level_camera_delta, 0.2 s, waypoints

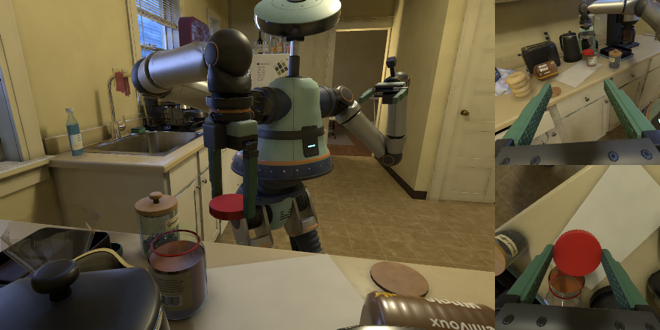R -26 192 423, 0 100 1, 69 1 -73, 71. L 375 52 814, -62 20 -76, -77 3 64, 80. Camera 348, 0 29 96, 100 0 0

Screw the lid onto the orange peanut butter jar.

R447480461500434500490 L500500500
